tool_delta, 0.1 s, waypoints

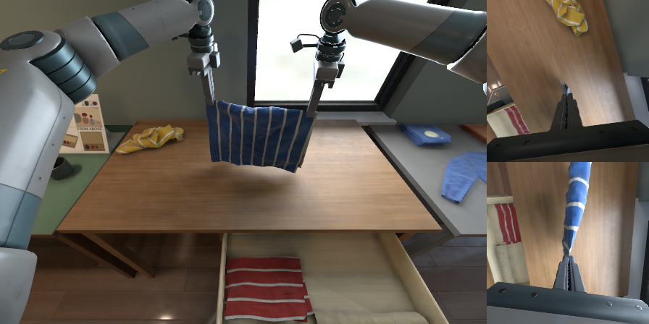R 218 308 532, 3 100 9, 23 -10 97, 2. L -118 309 615, 0 100 10, 22 -9 97, 3. Base. Head 0 45. Camera 1432, 0 71 70, 100 0 0

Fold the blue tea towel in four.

R480476497495498515498 L479521501493502514497 B500501500 E500495
